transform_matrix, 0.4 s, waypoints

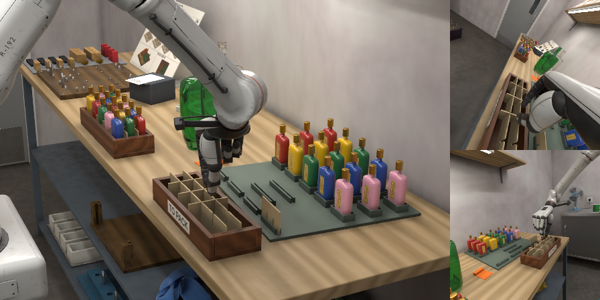R 608 177 111, 2 13 -99, 23 96 13, 7, tips 21 45 176, 22 85 178, 9 62 98, -14 59 87, -31 56 78. Base. Camera -34 -1171 742, 42 84 -35, 89 -45 0
matrix: -0.974 0.227 0.024 0.608 0.228 0.965 0.130 0.177 0.007 0.132 -0.991 0.111; gripper: 0.007; thumb: 0.021 0.045 0.176; index: 0.022 0.085 0.178; middle: 0.009 0.062 0.098; ring: -0.014 0.059 0.087; little: -0.031 0.056 0.078
base: 0.000 0.000 0.000

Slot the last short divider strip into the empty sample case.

matrix: -0.820 0.568 0.067 0.646 0.572 0.814 0.099 0.175 0.002 0.120 -0.993 0.169; gripper: 0.006; thumb: 0.021 0.046 0.176; index: 0.022 0.086 0.178; middle: 0.009 0.063 0.104; ring: -0.014 0.058 0.092; little: -0.031 0.057 0.083
